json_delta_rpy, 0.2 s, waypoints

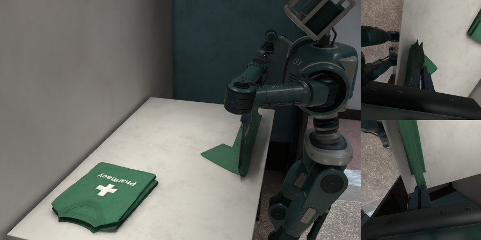R 246 -512 1058, 16 -1 -99, 98 -7 16, 4. L 298 103 1058, 16 -1 -99, 98 -7 16, 5. Base. Camera 256 1462 1658, 20 -89 -41, -98 -21 -1

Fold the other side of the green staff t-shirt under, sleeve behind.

{"right": {"position": {"x": -7.5, "y": 0.1, "z": 0.2}, "rotation": {"roll": -0.1, "pitch": 0.3, "yaw": 0.0}, "grip": 0.00}, "left": {"position": {"x": -6.3, "y": 0.6, "z": 0.0}, "rotation": {"roll": 0.1, "pitch": 0.4, "yaw": -0.4}, "grip": 0.06}, "base": {"forward": -0.1, "left": -0.1, "turn_left": 0.0}}
